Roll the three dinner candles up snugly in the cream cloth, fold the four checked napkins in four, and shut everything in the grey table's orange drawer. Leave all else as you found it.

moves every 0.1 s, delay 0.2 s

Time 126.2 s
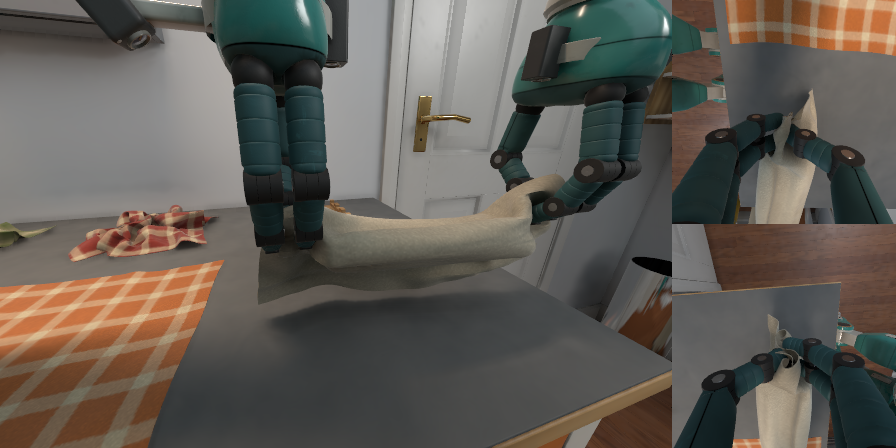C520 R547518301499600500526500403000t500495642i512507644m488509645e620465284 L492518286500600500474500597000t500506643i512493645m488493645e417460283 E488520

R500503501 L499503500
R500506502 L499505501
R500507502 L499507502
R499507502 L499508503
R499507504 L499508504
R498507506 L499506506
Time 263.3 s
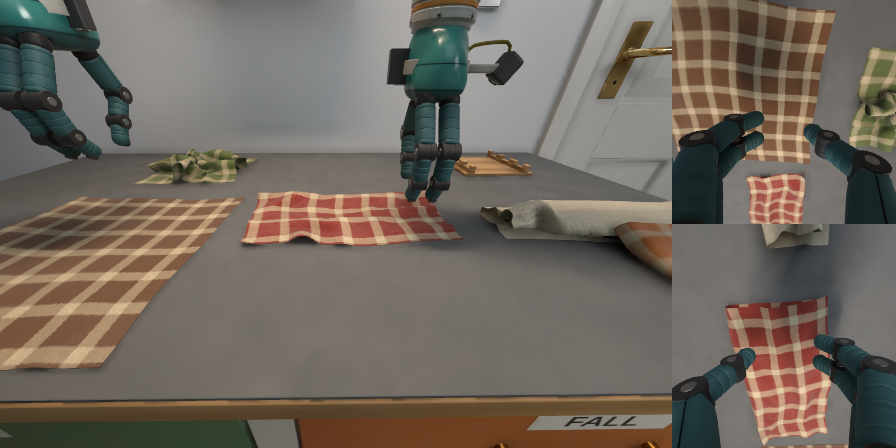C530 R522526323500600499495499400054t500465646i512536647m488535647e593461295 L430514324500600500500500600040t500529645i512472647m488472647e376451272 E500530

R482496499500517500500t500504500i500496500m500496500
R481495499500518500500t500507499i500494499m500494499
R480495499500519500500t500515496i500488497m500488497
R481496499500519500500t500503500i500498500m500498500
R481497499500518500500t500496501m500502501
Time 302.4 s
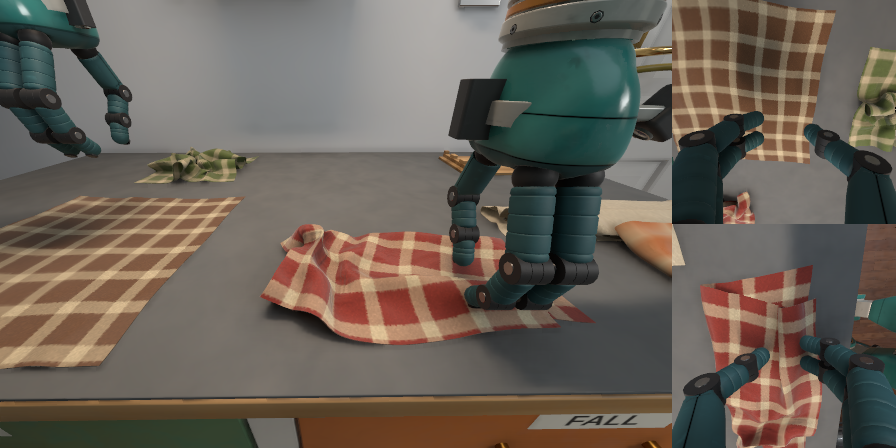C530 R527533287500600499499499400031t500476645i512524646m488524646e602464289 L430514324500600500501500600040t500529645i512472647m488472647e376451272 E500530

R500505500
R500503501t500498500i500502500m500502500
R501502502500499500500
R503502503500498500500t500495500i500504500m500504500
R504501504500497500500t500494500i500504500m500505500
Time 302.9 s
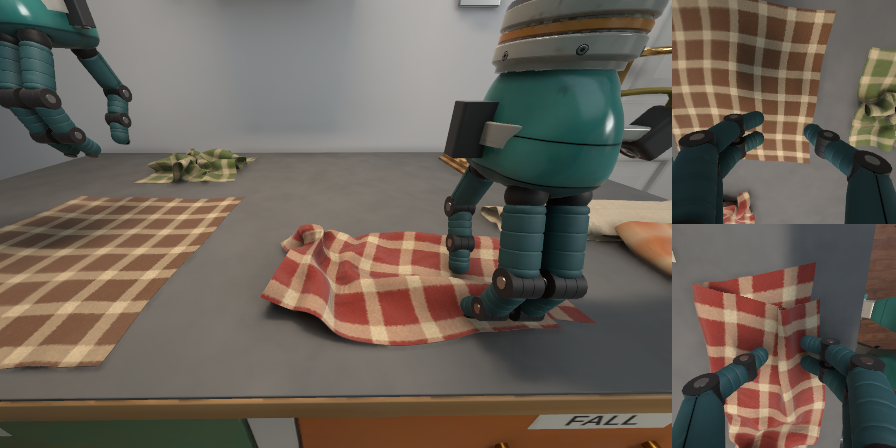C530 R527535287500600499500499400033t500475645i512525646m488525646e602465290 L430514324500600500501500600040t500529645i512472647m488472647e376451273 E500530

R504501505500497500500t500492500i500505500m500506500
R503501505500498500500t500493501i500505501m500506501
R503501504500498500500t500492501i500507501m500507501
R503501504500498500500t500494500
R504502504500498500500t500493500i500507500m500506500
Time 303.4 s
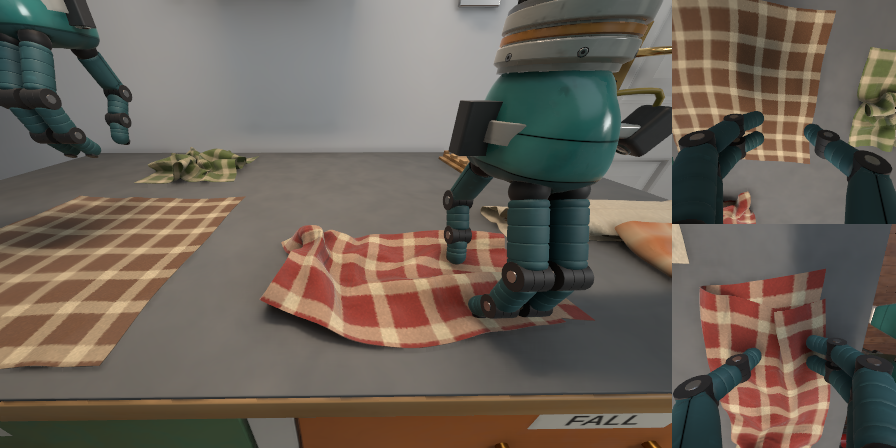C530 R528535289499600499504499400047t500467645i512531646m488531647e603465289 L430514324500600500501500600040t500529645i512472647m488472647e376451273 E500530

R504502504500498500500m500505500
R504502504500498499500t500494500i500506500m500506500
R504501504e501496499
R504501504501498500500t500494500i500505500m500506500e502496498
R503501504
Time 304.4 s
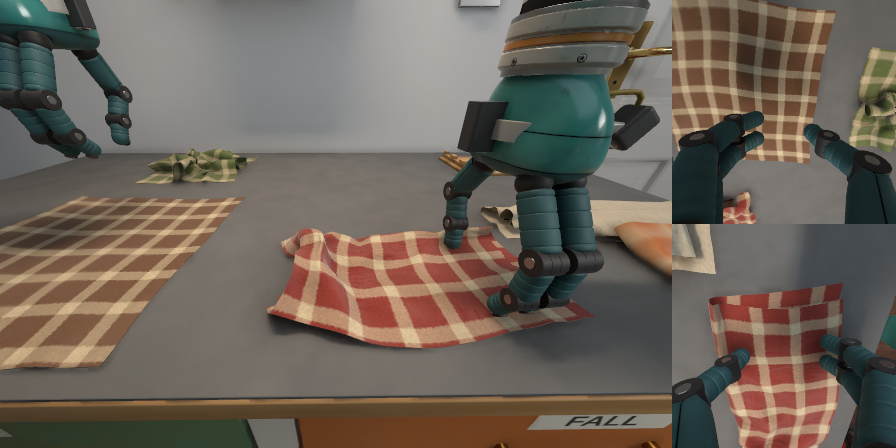C530 R531536293499600499510499401070t500457645i512544646m488544646e606463287 L430514324500600500501500600040t500529645i512472647m488472647e376451272 E500530

R502501503500499500500
R501500502t500498500
R501496501
R501490500t500498500
R500486499t500499500
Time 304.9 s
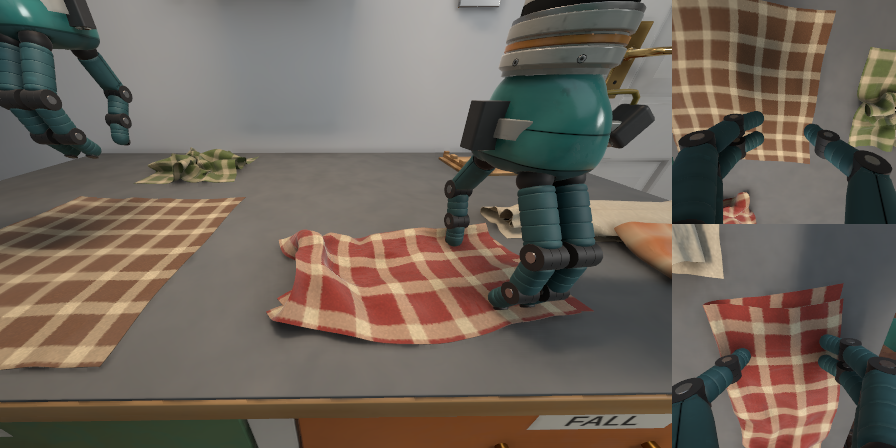C530 R532536294499600498512499401069t500457645i512544646m488543646e607463286 L430514324500600500501500600040t500529645i512472647m488472647e376451272 E500530

R499484500
R499485500
R500489500
R501494500
R500498500
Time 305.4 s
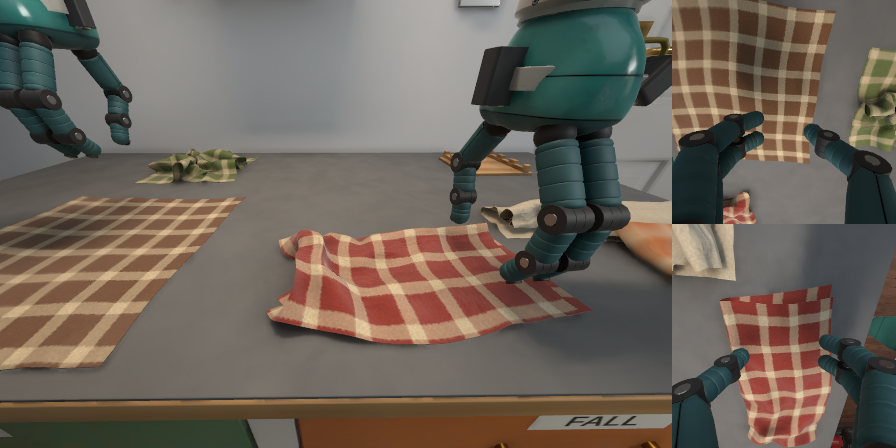C530 R532528294499600499512499401070t500456645i512543646m488543646e607459286 L430514324500600500500500600040t500529645i512472647m488472647e376451272 E500530

hold
hold
R496499500500504500500t500504500i500496500m500496500
R492498500500508500500t500510500i500495500m500495500
R489497500500511500500t500505500i500495500m500495500
R487496499500512500500t500505500i500495500m500495500
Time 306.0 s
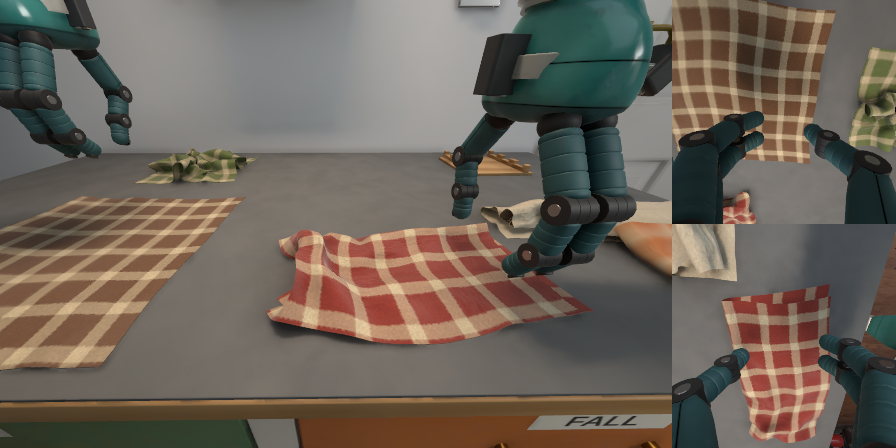C530 R532527294499600499510499400069t500456645i512542646m488543646e607459286 L430514324500600500500500600040t500529645i512472647m488472647e376451272 E500530

R486496499500513500500t500504500i500495500m500495500
R485496499500515500500i500495500m500495500
R485495499501516500500t500506499i500496500m500496500
R484495499501516500500t500501500i500498500m500498500e484495509
R483496499500516500500
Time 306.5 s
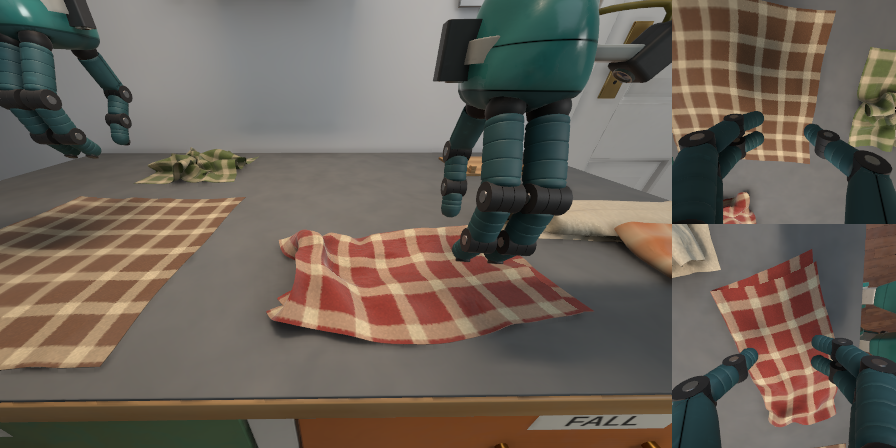C530 R526525294499600499489499401054t500465645i512536646m488536646e600459290 L430514324500600500501500600040t500529645i512472647m488472647e376451272 E500530

R483496499500517500500
R483496499500517500500t500499500
R484497499500517500500
R485498499500516501500
R485498499500515501500
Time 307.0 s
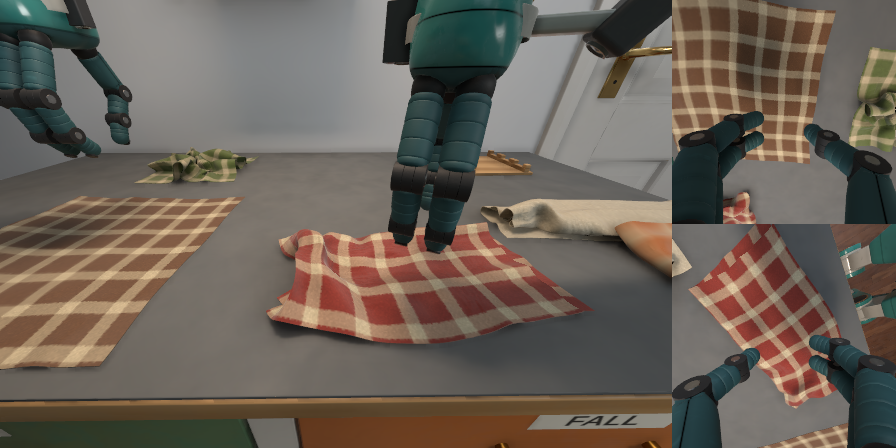C530 R516523293500600500456500410050t500467645i512533646m488533646e591457295 L430514324500600500501500600040t500529645i512472647m488472647e376451272 E500530

R485499499500515500500
R485500500500516500500
R485501500500517500500
R485501499500517500500
R484502499500517500500
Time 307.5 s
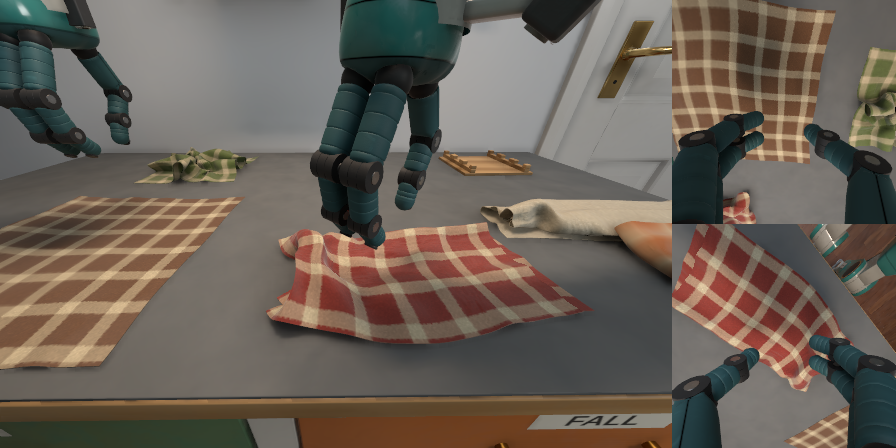C530 R507522293500600500431500428050t500466645i512533646m488533646e583458299 L430514324500600500501500600040t500529645i512472647m488472647e376451272 E500530

R484502499500518500500
R484502500500518501500
R485502500500517501500
R486503499500516500500e485499502
R487503499500515500500e486499502
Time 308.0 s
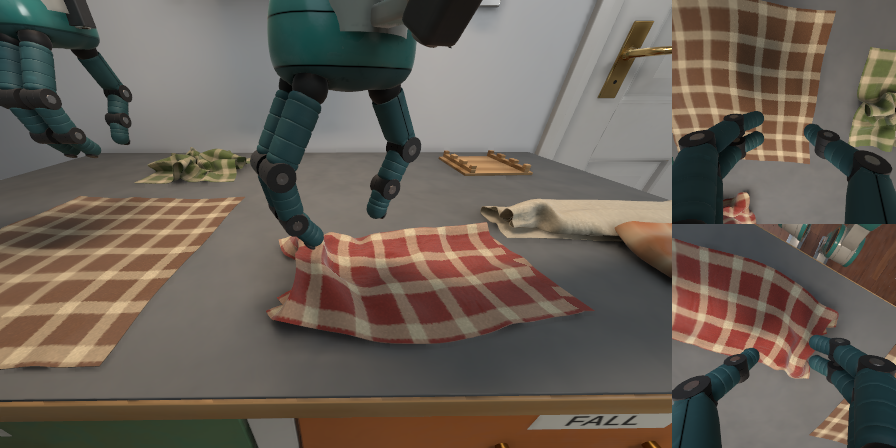C530 R499523293500600500411500454050t500466645i512533646m488533646e574459301 L430514324500600500501500600040t500529645i512472647m488472647e376451272 E500530

R489503500500513500500e489501502
R492505499500511500500e492504502
R494503500500509500500e494502501
R496504500500507500500e496502500
R498507500500505500500
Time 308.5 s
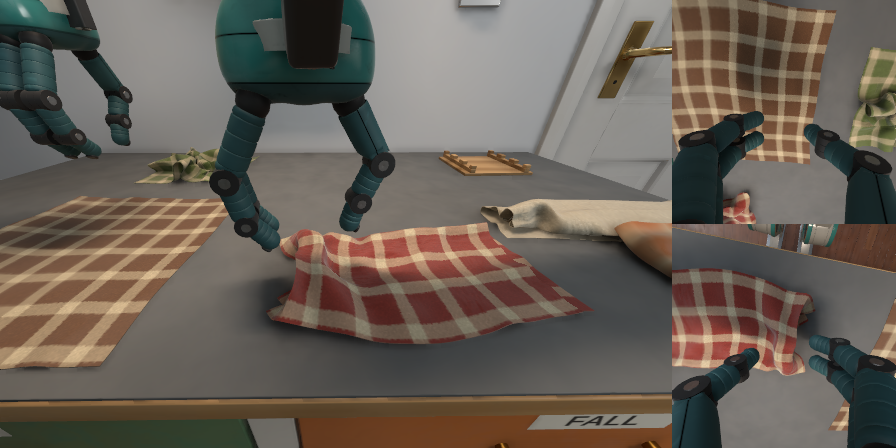C530 R493525292500600501402500479050t500466645i512533646m488533646e567460302 L430514324500600500501500600040t500529645i512472647m488472647e376451272 E500530

R500509500500504501500
R500512500500503501500
R500513500500502500500
R500512500500502500500
R500509500
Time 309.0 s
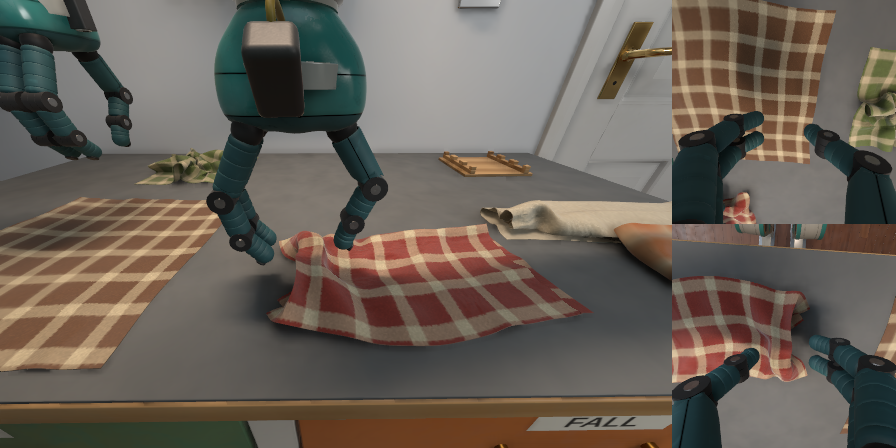C530 R491529292500600500401500489050t500466645i512533646m488533646e566463302 L430514324500600500500500600040t500529645i512472647m488472647e376451272 E500530

R500505500
R500502500
hold
hold
R500502500
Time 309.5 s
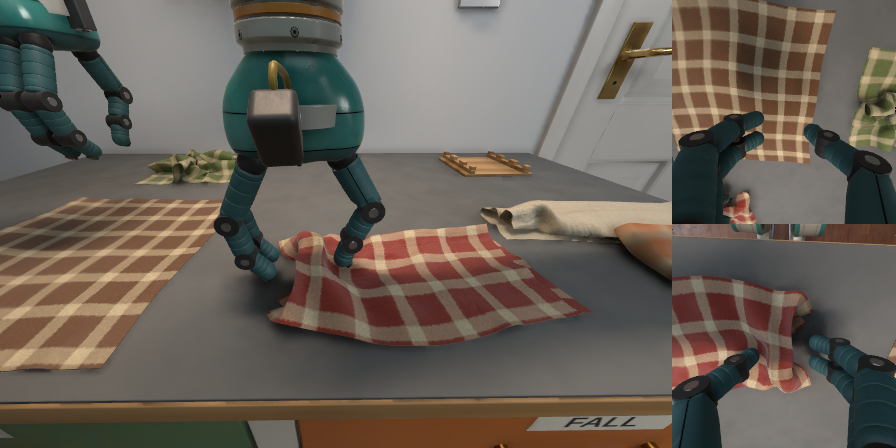C530 R491533292500600500400500491050t500466645i512533646m488533646e566466302 L430514324500600500501500600040t500529645i512472647m488472647e376451272 E500530

R499504500
R499505501
R499505501
R499505500
R500505500
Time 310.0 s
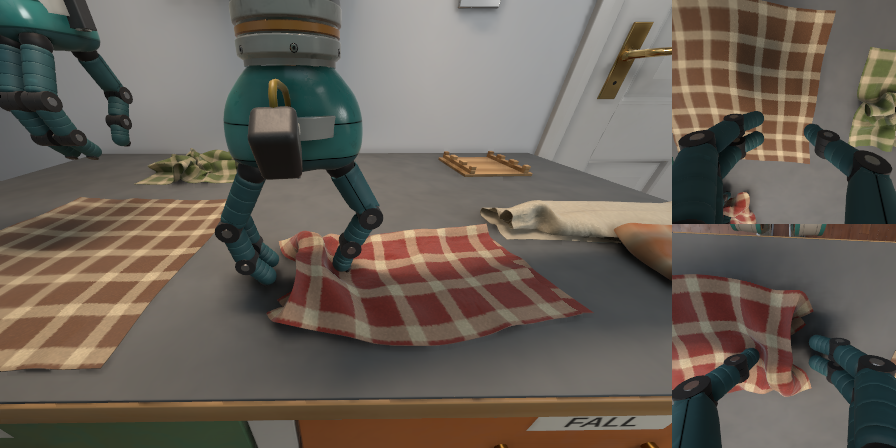C530 R491535293500600500400500491050t500466645i512533646m488533646e566467302 L430514324500600500500500600040t500529645i512472647m488472647e376451272 E500530

R502503500t500504500i500497500m500497500
R503502500t500503500
R503502500t500504500i500496500m500496500
R503502500t500512497i500491498m500491498
Rt500501500i500499500m500499500
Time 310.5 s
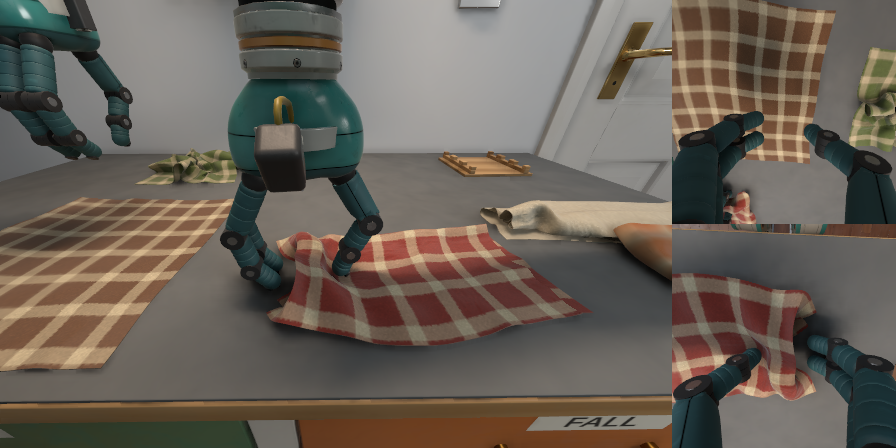C530 R492536293500600501400500491045t500469645i512531646m488531646e566467302 L430514324500600500500500600040t500529645i512472647m488472647e376451272 E500530

R502501500t500507499i500494499m500494499
R502501500t500513497i500490498m500490498
R503501500t500515496i500488497m500487497
Rt500518494i500485496m500485496
R502500501t500493503i500504502m500504502
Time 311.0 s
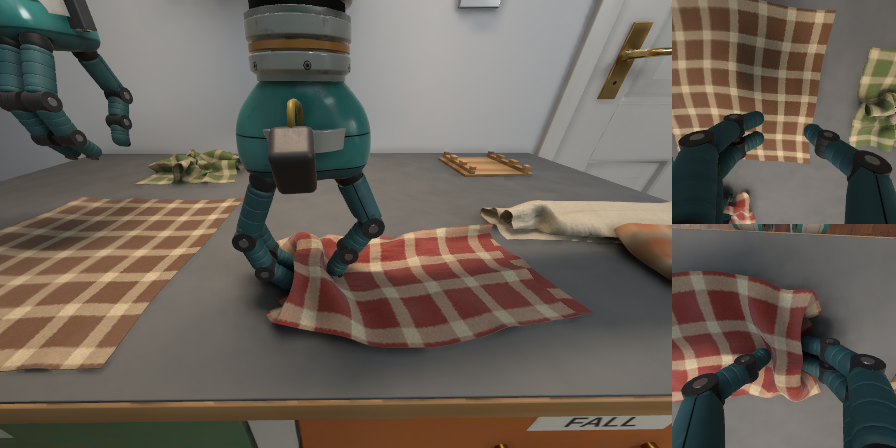C530 R493537293500600500400500491022t500481643i512521645m488521645e567468302 L430514324500600500501500600040t500529645i512472647m488472647e376451272 E500530

R502500501t500497503i500501502m500501502
R502500500t500503501i500497501m500497501
R503500500t500511497i500491498m500491498
Rt500512496i500490497m500490497
R502500500i500492498m500493498
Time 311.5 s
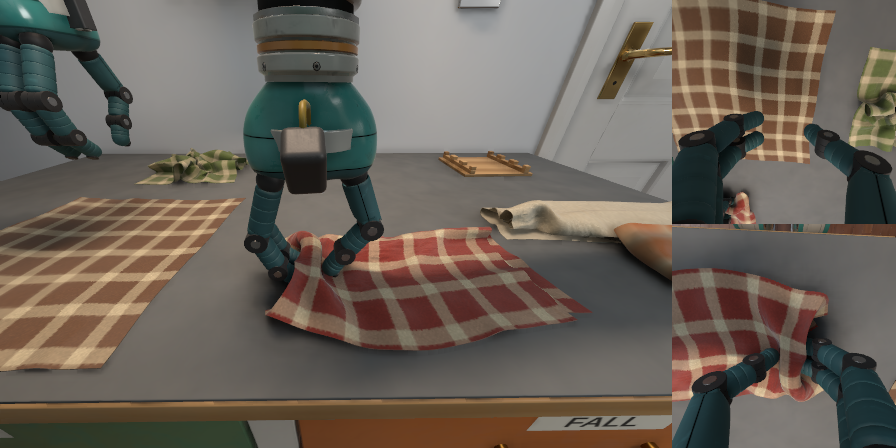C530 R494537293500600500400500491008t500489642i512514645m488514645e569468302 L430514324500600500501500600040t500529645i512472647m488472647e376451272 E500530

R502500500t500507497i500493498m500493498
R502500500t500514493i500488495m500488495
R502500500t500515493i500487495m500487495
R502500500m500487495
R502500500t500515492i500486494
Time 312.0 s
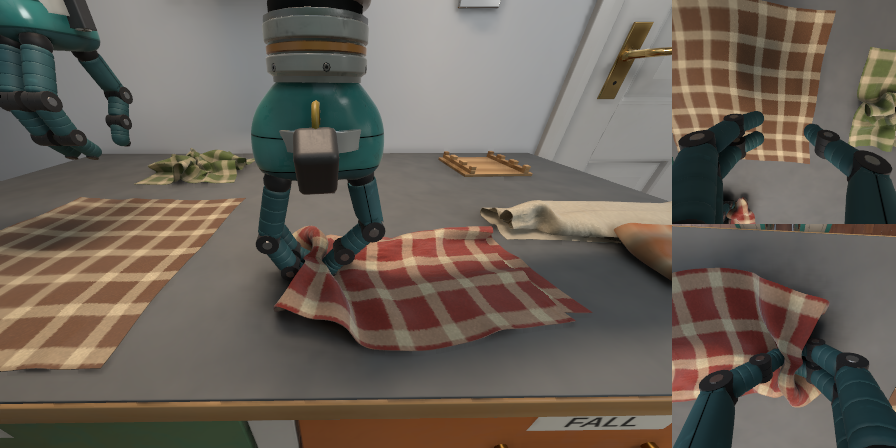C530 R495537293499600500400500491000t500494641i512510644m488510644e570468302 L430514324500600500500500600040t500529645i512472647m488472647e376451272 E500530

R502500501t500516492i500485494m500485494
hold
Rt500516491
Rt500517491i500484493
Rm500484493
hold
Rt500517490
hold
R500500500
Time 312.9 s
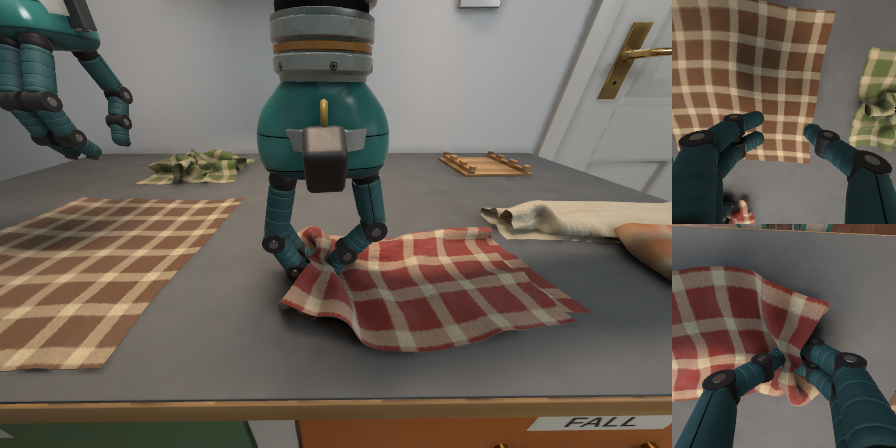C530 R496537293500600500400500491000t500494642i512510645m488510645e571467302 L430514324500600500500500600040t500529645i512472647m488472647e376451272 E500530

R501498500
R501496500
R501493500
R502492500
R504490500500500502500
R507487500499500505500
R511485501499500509500
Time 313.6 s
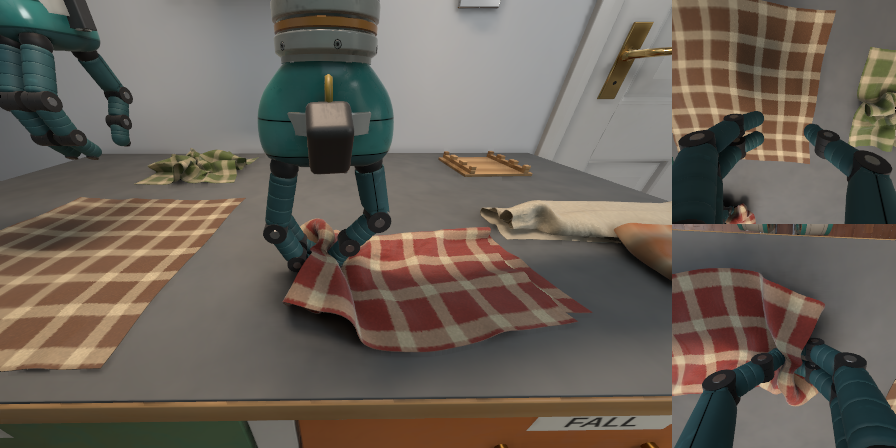C530 R497534293500600501400500491000t500494642i512510645m488509645e572466302 L430514324500600500501500600040t500529645i512472647m488472647e376451272 E500530

R514484501499500511500
R513486501499500511500
R510490501499500509500
R506494501e516496494
hold
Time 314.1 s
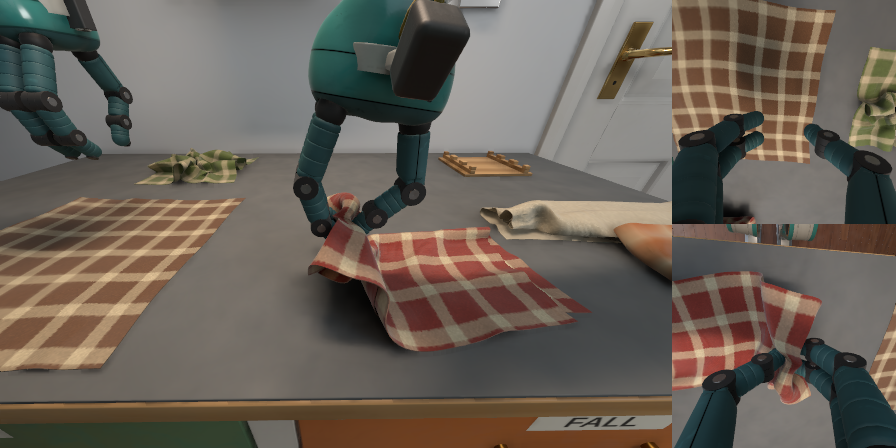C530 R502526293484599499402484491000t500494642i512510645m488509645e587464297 L430514324500600500501500600040t500529645i512472647m488472647e376451272 E500530

R499500500500500500500
hold
hold
R506499501500500504500
R512497501499499508500
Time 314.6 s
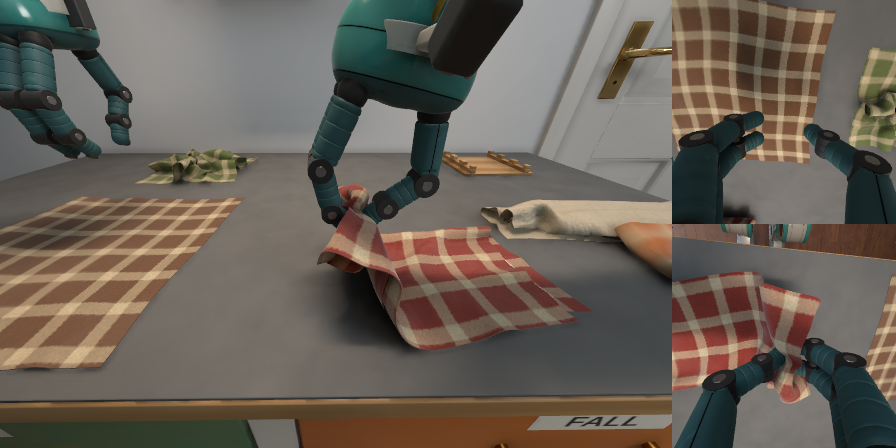C530 R503524294479598499403479491000t500494642i512510645m488509645e591463296 L430514324500600500501500600040t500529645i512472647m488472647e376451272 E500530

R517496501499499511500
R519496502499499512500
R519497502499499512500
R518499502499499512500
R517501502498500512500
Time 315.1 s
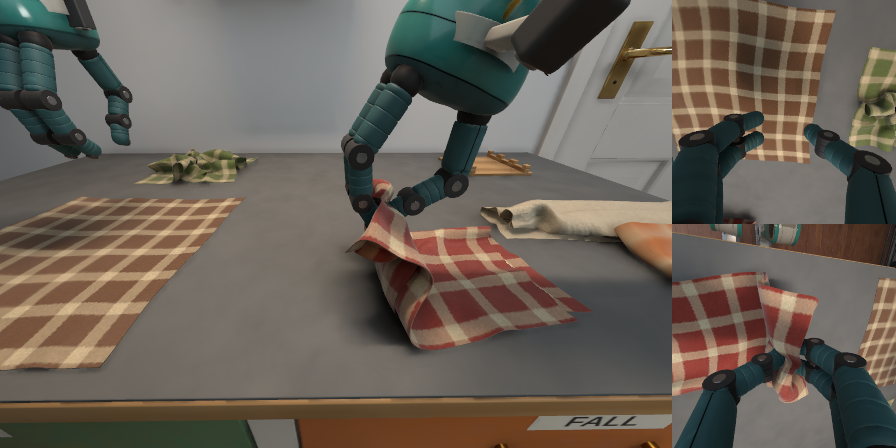C530 R509523294465594497407465490000t500494642i512510645m488509645e605464287 L430514324500600500501500600040t500529645i512472647m488472647e376451272 E500530

R517502501498500512500
R516504501499500512500
R515506501499500512500
R514507501499499511500
R514507502499499510500
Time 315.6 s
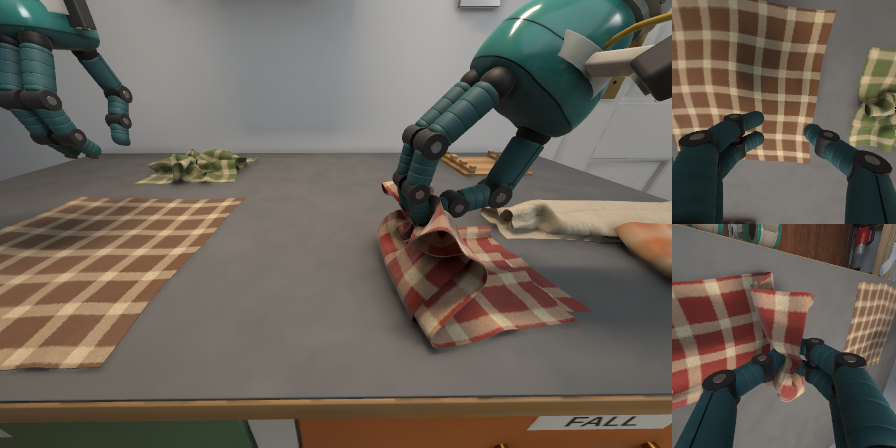C530 R518523295445583495417444491000t500495642i512510645m488510645e621466272 L430514324500600500501500600040t500529645i512472647m488472647e376451272 E500530

R514508502499500510500
R513509502499500509500
R511509501499500507500
R508507500499500505500
R505504500500500503500
